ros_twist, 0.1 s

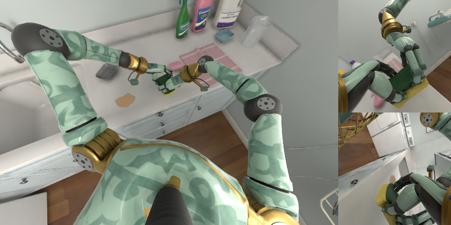R 401 139 119, 26 36 -90, -73 69 6, 45, tips 13 10 105, 17 67 105, 4 69 105. L 428 172 126, 6 -31 -95, -66 70 -27, 47, tips 13 -10 105, 18 -70 106, 4 -71 106. Camera 113 25 563, 36 14 -92, 36 -93 0

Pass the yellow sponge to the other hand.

right_twist: {linear: {x: 0.000, y: 0.000, z: 0.000}, angular: {x: 0.00, y: 0.00, z: 0.00}}
right_gripper: {position: 0.029}
right_thumb: {thumb_x: 0.000, thumb_y: 0.000, thumb_z: 0.000}
right_index: {index_x: 0.000, index_y: 0.000, index_z: 0.000}
right_middle: {middle_x: 0.000, middle_y: 0.000, middle_z: 0.000}
left_twist: {linear: {x: 0.000, y: 0.000, z: 0.000}, angular: {x: 0.00, y: 0.00, z: 0.00}}
left_gripper: {position: 0.030}
left_thumb: {thumb_x: 0.000, thumb_y: 0.000, thumb_z: 0.000}
left_index: {index_x: 0.000, index_y: 0.012, index_z: -0.009}
left_middle: {middle_x: 0.000, middle_y: 0.000, middle_z: 0.000}
